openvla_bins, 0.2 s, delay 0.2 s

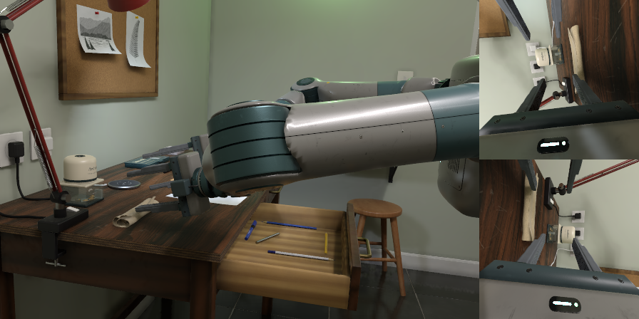R -228 31 1083, -96 21 -16, -21 -98 -3, 70. L -229 71 956, -89 14 44, 21 97 11, 70. Base. Camera 1072, 5 -98 -18

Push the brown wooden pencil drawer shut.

113 125 142 107 116 122 139 128 128 128 128 128 128 140 128 128 128
